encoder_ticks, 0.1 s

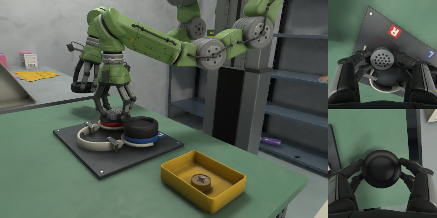R joints 6 -24 74 67 138 121 -132, 530 -250 943, 31 -4 -95, -11 -99 0, 78, tips 19 -49 147, 18 45 146, -18 46 146, -18 -50 146. L joints -23 15 39 57 122 145 83, 539 -2 907, 0 0 -100, -46 89 0, 45, tips 19 30 147, 18 -30 147, -18 -31 146, -18 31 147. Torso joints 727. Base. Camera 886 617 1152, -63 -71 -32, -76 65 3
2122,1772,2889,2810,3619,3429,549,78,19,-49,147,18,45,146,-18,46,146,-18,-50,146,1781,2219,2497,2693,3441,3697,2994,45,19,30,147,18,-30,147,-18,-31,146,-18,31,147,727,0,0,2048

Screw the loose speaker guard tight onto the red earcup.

2122,1772,2889,2810,3619,3429,549,63,18,-32,146,20,18,142,-16,19,142,-16,-21,143,1781,2219,2497,2693,3441,3697,2993,39,19,28,147,18,-29,147,-18,-25,146,-18,26,147,727,0,0,2048
